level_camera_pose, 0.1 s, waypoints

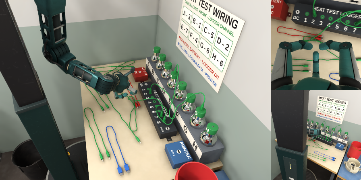R -23 684 769, 43 84 33, 4 35 -94, 20, tips 0 -19 137, 16 9 136, -16 9 136. Base. Camera 797, 1 65 76, 100 -1 0
R494671442543584533504535406020t500500500i500500500m500500500 B500500500

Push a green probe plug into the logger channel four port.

R484674452537582544555519418020t500499500
